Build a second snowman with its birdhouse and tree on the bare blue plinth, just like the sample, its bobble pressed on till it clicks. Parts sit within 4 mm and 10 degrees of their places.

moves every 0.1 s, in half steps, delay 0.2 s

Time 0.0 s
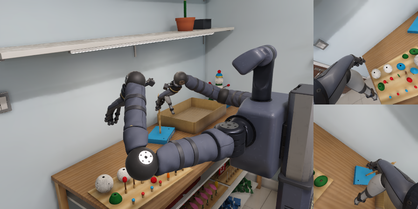C518 R506620597500600500425500566096t515488623i521606624m504606625r487607622l472604602e592606609 L462597495500600500575500434096t515512623i521394624m504394625r487393622l472396602e485596413

hold
E490497
E465491
E431482
E401475
E386471
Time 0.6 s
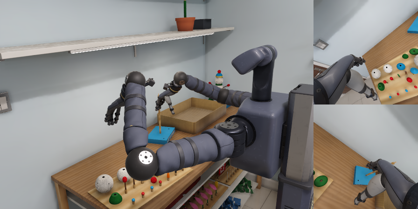C518 R506620597500600500425500566096t515488623i521606624m504606625r487607622l472604602e592606609 L461597495500600500575500434096t515512623i521394624m504394625r487393622l472396602e485596413

E390472
E413478
hold
hold
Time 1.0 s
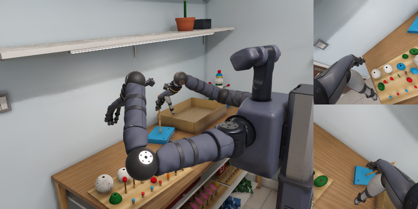C518 R506620597500600500425500566096t515488623i521606624m504606625r487607622l472604602e592606609 L462597495500600500575500434096t515512623i521394624m504394625r487393622l472396602e485596413

hold
hold
hold
hold
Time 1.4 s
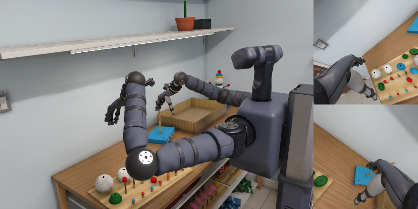C518 R506620597500600500425500566096t515488623i521606624m504606625r487607622l472604602e592606609 L462597495500600500575500434096t515512623i521394624m504394625r487393622l472396602e485596413

hold
R529498522499506504500
R563496545497512510500
R583496561495514511500
R591498565495514511500
R591496565495516513500
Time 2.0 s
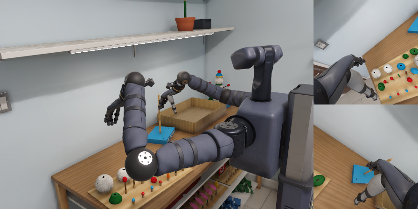C518 R512619601497600499428498569096t515488623i521606624m504606625r487607622l472604602e598608612 L461597494500600500575500434096t515512623i521394624m504394625r487393622l472396602e485596413

R589496564495516513500e610510520
R590496567495516511500e612502514
R592496567495516511500
R593496565495516511500
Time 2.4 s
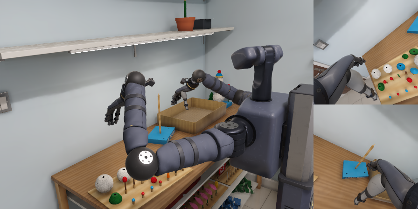C518 R531619615487599497437494577096t515488623i521606624m504606625r487607622l472604602e621612618 L461597495500600500575500434096t515512623i521394624m504394625r487393622l472396602e485596413

R591496565496518514500
R591498565496518514500
R591498563495516511500
R593500563495516511500
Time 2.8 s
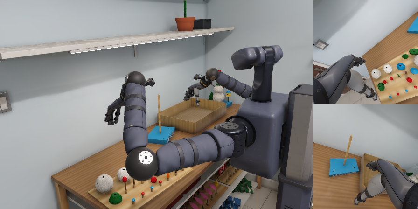C518 R550618629477597496447491585096t515488623i521606624m504606625r487607622l472604602e645612618 L461597495500600500575500434096t515512623i521394624m504394625r487393622l472396602e485596413

R593500563495516513500
R593500563496516514500
R594502561496516514500
R594504559495516511500
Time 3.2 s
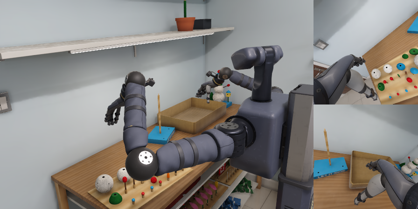C518 R570618643467594496459490591096t515488623i521606624m504606625r487607622l472604602e669607610 L461597495500600500575500434096t515512623i521394624m504394625r487393622l472396602e485596413

R594504559495516511500
R594504561496518514500
R594506559496518514500e542450449
R597506558495516513500e531468459
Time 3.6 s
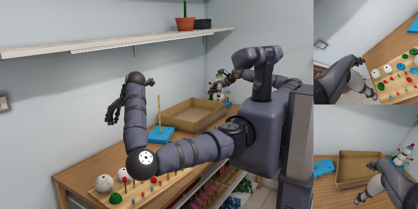C518 R589618656458591497471490595096t515488623i521606624m504606625r487607622l472604602e688592598 L462597495500600500575500434096t515512623i521394624m504394625r487393622l472396602e485596413

R597508558495516511500e526480465
R595510558497516512500
R595510558497516512500
R597510556495516511500
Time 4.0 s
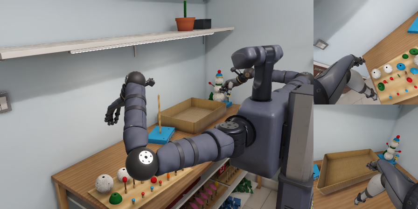C518 R610619669450586500484491598096t515488623i521606624m504606625r487607622l472604602e695584588 L462597495500600500575500434096t515512623i521394624m504394625r487393622l472396602e485596413

R595512556495516511500
R595512556496518514500
R595512556496518514500
R595510556497516512500
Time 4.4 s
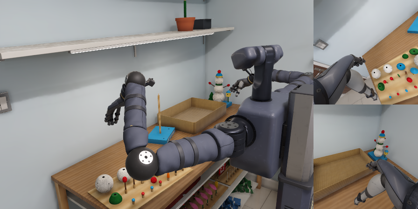C518 R630621682442581503496493600096t515488623i521606624m504606625r487607622l472604602e698584585 L462597495500600500575500434096t515512623i521394624m504394625r487393622l472396602e485596413

R596510554495516511500
R594512553495516511500
R592512553497516512500
R575510544497514510500
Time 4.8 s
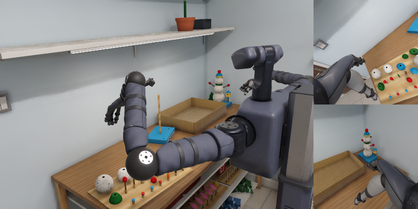C518 R651623694435576509509496600096t515488623i521606624m504606625r487607622l472604602e697589587 L462597495500600500575500434096t515512623i521394624m504394625r487393622l472396602e485596413

R556506533498510506500
R529504516
R509500504500502500500
hold
